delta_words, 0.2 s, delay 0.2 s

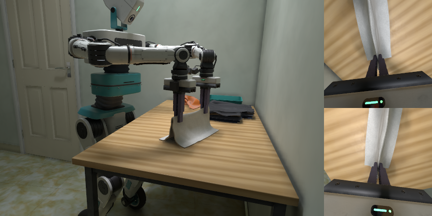R 72 241 864, 0 100 0, 76 -1 -65, 7. L 210 241 1025, 0 100 0, -76 0 65, 7. Base. Camera 1120, 0 22 98, 100 -2 0

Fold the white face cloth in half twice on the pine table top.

R right 8 up 36 near 7 tipnear 2 tipright 2 open 1 L right 9 up 37 near 6 tipnear 2 tipright 3 open 1 B500500500
